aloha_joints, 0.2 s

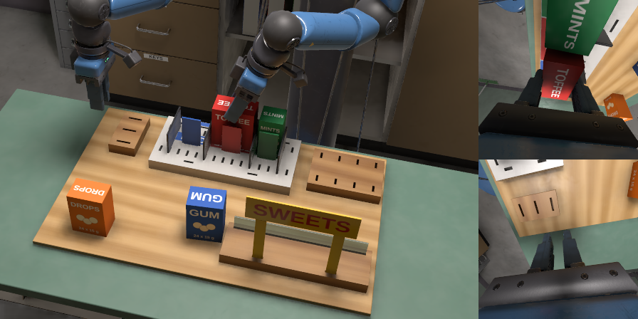R joints 0 29 79 0 -108 73, 601 -220 154, 0 0 -100, 96 29 0, 20. L joints -18 4 109 18 -100 -50, 456 22 140, 10 -36 -93, 96 28 0, 49. Torso joints 830. Base. Camera 1453 538 1078, -64 -32 -70, -49 87 5
[-0.313, 0.076, 1.905, 0.317, -1.752, -0.879, 0.52, 0.008, 0.503, 1.382, 0.000, -1.885, 1.271, 0.22, 0.830, 0.000, 0.000, 0.000]

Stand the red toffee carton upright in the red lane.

[-0.314, 0.068, 1.894, 0.315, -1.733, -0.884, 0.49, 0.008, 0.502, 1.384, 0.000, -1.885, 1.271, 0.22, 0.831, 0.000, 0.000, 0.000]
